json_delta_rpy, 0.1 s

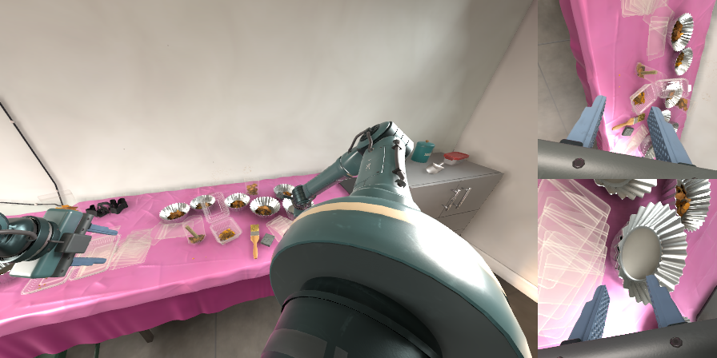R 293 -700 108, 22 -56 -80, 31 -73 60, 44. L 546 -122 299, 26 -53 -81, 35 -73 59, 50. Camera 76 -78 634, 45 -74 -49, -85 -52 0

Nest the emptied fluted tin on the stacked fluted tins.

{"right": {"position": {"x": -3.2, "y": 7.5, "z": 14.4}, "grip": 0.45}}
